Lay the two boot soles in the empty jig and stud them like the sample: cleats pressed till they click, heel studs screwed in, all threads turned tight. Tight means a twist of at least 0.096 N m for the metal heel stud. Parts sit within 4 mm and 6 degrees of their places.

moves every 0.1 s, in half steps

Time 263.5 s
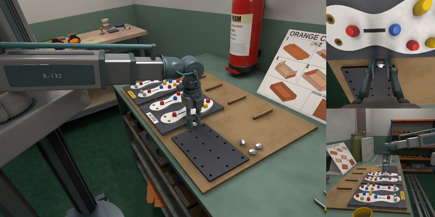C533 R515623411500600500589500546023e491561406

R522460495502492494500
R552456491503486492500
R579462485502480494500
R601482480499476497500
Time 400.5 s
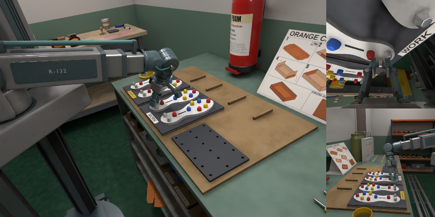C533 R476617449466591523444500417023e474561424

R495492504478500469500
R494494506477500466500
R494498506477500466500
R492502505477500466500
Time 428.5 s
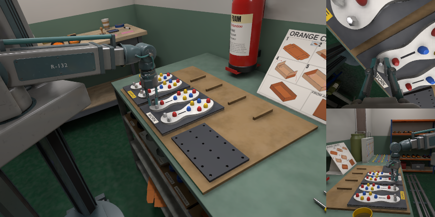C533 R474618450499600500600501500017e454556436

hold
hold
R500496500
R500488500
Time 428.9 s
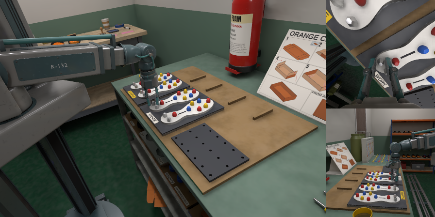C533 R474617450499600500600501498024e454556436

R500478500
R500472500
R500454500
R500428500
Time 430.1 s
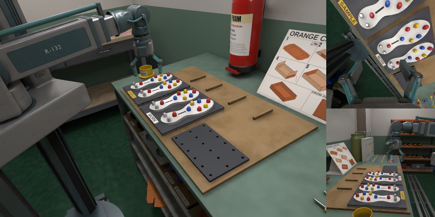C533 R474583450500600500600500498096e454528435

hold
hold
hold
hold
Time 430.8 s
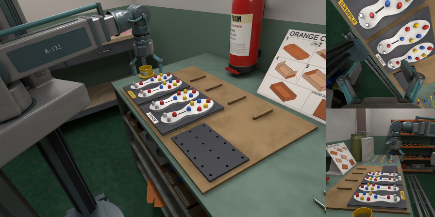C533 R474583450500600500600500498096e454528435

done
